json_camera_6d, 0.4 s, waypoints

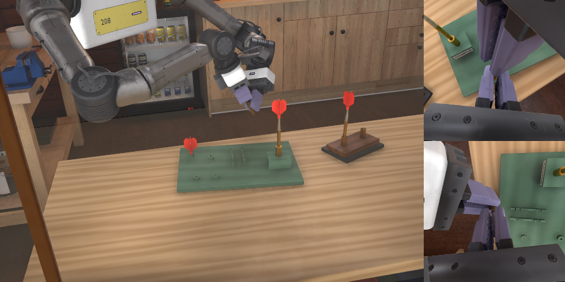R 88 -125 1212, 44 70 57, 22 53 -82, 7. L 115 -101 1247, -17 94 -29, -81 3 59, 7. Base. Camera 620, -6 -89 -46
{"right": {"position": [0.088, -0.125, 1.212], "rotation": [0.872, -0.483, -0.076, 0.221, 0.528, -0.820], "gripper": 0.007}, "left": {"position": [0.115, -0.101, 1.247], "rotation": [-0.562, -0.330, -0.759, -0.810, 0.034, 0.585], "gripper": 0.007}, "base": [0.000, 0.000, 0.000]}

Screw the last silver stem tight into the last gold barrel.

{"right": {"position": [0.088, -0.125, 1.212], "rotation": [0.668, 0.170, -0.725, -0.602, 0.695, -0.392], "gripper": 0.007}, "left": {"position": [0.115, -0.101, 1.247], "rotation": [-0.561, -0.329, -0.760, -0.811, 0.033, 0.584], "gripper": 0.000}, "base": [0.000, 0.000, 0.000]}
